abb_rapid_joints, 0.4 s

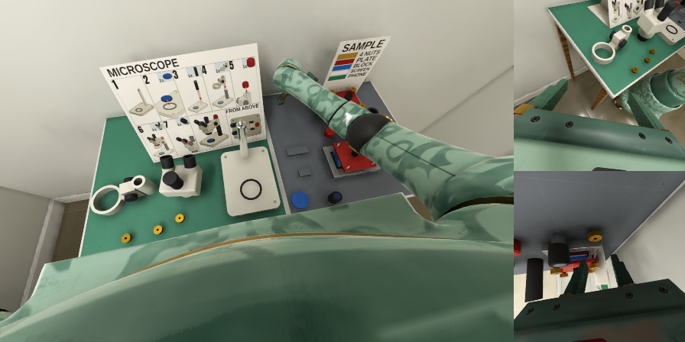R joints 54 15 -48 56 30 -113 -45, 617 -338 69, 26 -71 -66, 94 34 0, 42. L joints -60 49 60 84 153 -93 111, 201 590 148, 53 -52 -67, -71 -71 -1, 110. Torso joints 345. Base. Camera 122 -11 575, 39 -8 -92, -19 -98 0
T_ROB_R: MoveAbsJ [53.8,15.1,-48.0,55.8,30.2,-112.9,-45.2], vmax, fine, tool0;
T_ROB_R: g_MoveTo 41.8;
T_ROB_L: MoveAbsJ [-60.3,49.3,60.5,84.5,153.3,-93.5,111.1], vmax, fine, tool0;
T_ROB_L: g_MoveTo 110.0;
Set_torso [344.8];
Set_base [0.0,0.0,0.0];

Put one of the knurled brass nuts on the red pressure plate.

T_ROB_R: MoveAbsJ [53.9,14.5,-49.6,52.4,28.6,-108.7,-45.3], vmax, fine, tool0;
T_ROB_L: MoveAbsJ [-60.3,49.4,60.4,84.4,153.4,-93.5,111.0], vmax, fine, tool0;
Set_base [-0.1,0.1,0.0];
